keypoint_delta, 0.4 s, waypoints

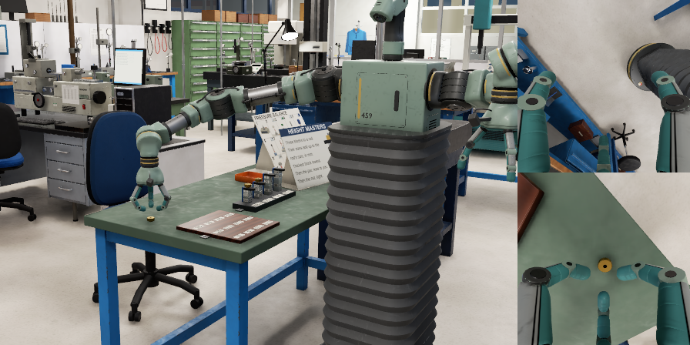R -355 555 1925, 0 100 0, -94 0 34, 41, tips 0 -29 132, 24 14 132, -24 14 133. L 549 278 1332, 0 100 0, -84 0 55, 142, tips 0 82 147, 71 -41 147, -71 -41 147. Base. Camera 582, 0 22 98, 100 -1 0

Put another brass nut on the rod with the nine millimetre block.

R499537494504500498495500501t500500500i500500500m499500500 L500500500 B500500500
